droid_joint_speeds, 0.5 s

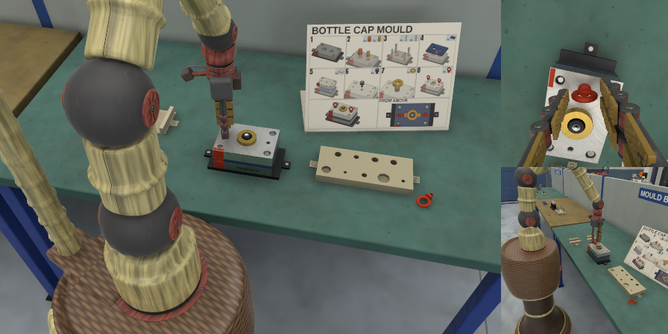R joints -23 5 35 105 0 35 75, 461 186 982, 0 0 -100, 78 62 0, 42. Torso joints 277. Base. Camera -203 -402 1807, 53 40 -75, 59 -81 -2

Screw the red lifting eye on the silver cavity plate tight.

[-0.01, 0.00, 0.00, -0.01, -0.02, 0.01, -2.06, 0.68, 0.000, 0.000, 0.000, 0.000]
